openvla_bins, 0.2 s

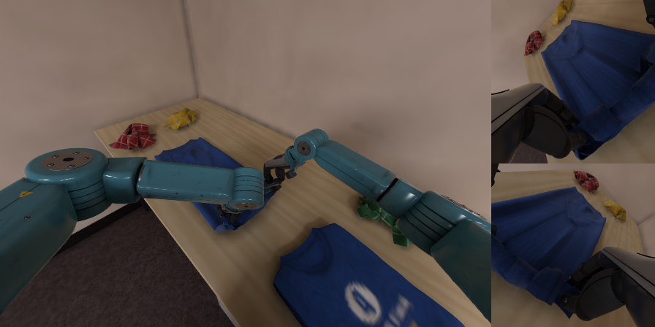R 101 73 654, 6 81 58, -68 -39 62, 4, tips 17 41 123, 22 60 125, 4 59 125. L -44 161 548, 7 81 58, 67 39 -63, 2, tips 16 -40 123, 19 -58 125, 4 -57 124. Base. Head 0 40. Camera 1344, 0 -77 -64

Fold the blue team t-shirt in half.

122 114 126 125 131 125 0 128 128 128 128 128 128 128 128 128 122 115 127 125 130 126 1 128 128 128 128 128 128 128 129 128 128 128 128 128 128
